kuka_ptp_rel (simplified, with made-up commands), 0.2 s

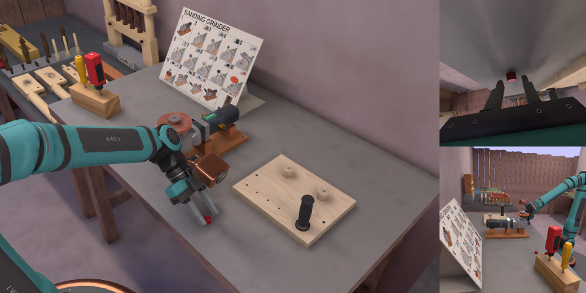R joints -42 -14 135 -48 71 115, 449 140 24, 44 -55 -71, 78 62 0, 38. Base. Camera 341 -538 810, 16 76 -63, 98 -20 0

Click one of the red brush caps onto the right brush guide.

PTP_REL {A1 0.02, A2 0.13, A3 0.08, A4 -0.06, A5 -0.15, A6 0.16}
